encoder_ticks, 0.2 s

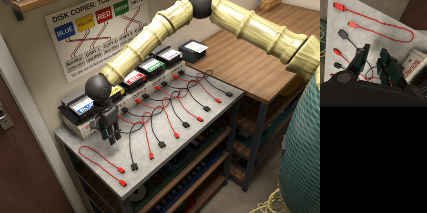R joints 110 19 62 89 -71 -70 -9, 794 27 98, 1 -1 -100, 95 -32 2, 30. Torso joints 579. Camera 310 626 861, 31 -69 -65, -93 -35 -7
3299,2262,2752,3066,1244,1251,1949,30,579

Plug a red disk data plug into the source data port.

3280,2260,2781,3081,1221,1244,1703,30,579
